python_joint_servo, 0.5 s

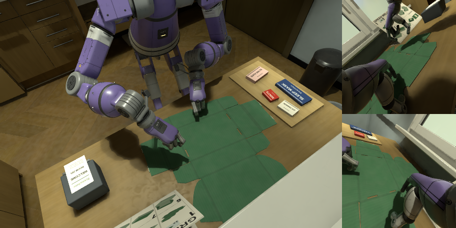R joints 62 45 -33 107 61 -71 -5, 517 -167 69, -3 2 -100, 74 67 -1, 37, tips 15 9 118, 15 79 111, 6 43 75, -10 40 67. L joints 33 21 -48 132 -10 -81 30, 380 8 11, 15 1 -99, -92 37 -14, 33, tips 15 -14 110, 15 -80 110, 6 -44 74, -10 -40 66. Torso joints 379. Base. Camera 881 -242 722, -59 16 -79, 37 93 -9
right.servo_j([1.079, 0.784, -0.572, 1.874, 1.058, -1.236, -0.082])
right.gripper.move(0.037)
right.move_thumb(0.015, 0.009, 0.118)
right.move_index(0.015, 0.079, 0.111)
right.move_middle(0.006, 0.043, 0.075)
right.move_ring(-0.010, 0.040, 0.067)
left.servo_j([0.575, 0.359, -0.837, 2.307, -0.168, -1.411, 0.525])
left.gripper.move(0.033)
left.move_thumb(0.015, -0.014, 0.110)
left.move_index(0.015, -0.080, 0.110)
left.move_middle(0.006, -0.044, 0.074)
left.move_ring(-0.010, -0.040, 0.066)
torso.move(0.379)
base.move(0.000, 0.000, 0.000)

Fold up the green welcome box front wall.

right.servo_j([1.231, 0.497, -0.738, 1.548, 1.107, -1.216, -0.413])
right.gripper.move(0.025)
right.move_thumb(0.016, 0.017, 0.107)
right.move_index(0.017, 0.071, 0.108)
right.move_ring(-0.010, 0.039, 0.067)
left.servo_j([0.572, 0.359, -0.837, 2.303, -0.169, -1.404, 0.528])
left.gripper.move(0.034)
left.move_thumb(0.015, -0.013, 0.110)
left.move_index(0.015, -0.081, 0.111)
